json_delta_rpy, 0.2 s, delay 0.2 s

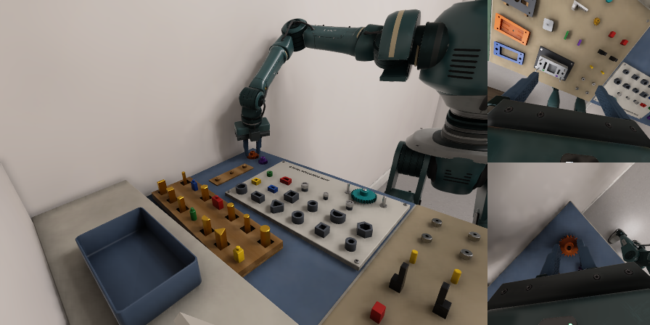R 226 -603 25, -20 -19 -96, -72 70 2, 32. L 523 98 271, 0 0 -100, 0 -100 0, 110. Base. Camera 959 -111 420, -72 -53 -44, -56 83 -8

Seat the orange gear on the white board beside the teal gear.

{"right": {"grip": 0.10}}
